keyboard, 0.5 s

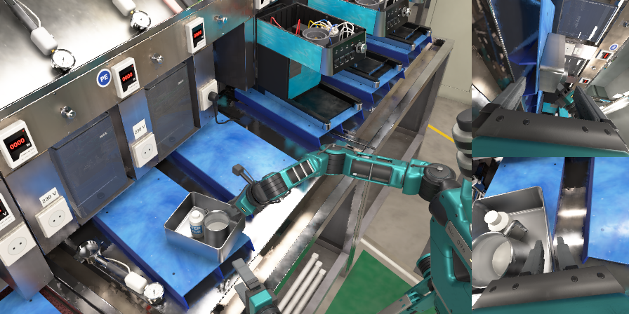R -52 982 890, -59 74 31, 46 0 89, 28. L -25 997 664, -48 3 88, -1 -100 3, 94. Camera 1893, -2 66 75, 100 4 0

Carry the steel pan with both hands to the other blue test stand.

R> f7
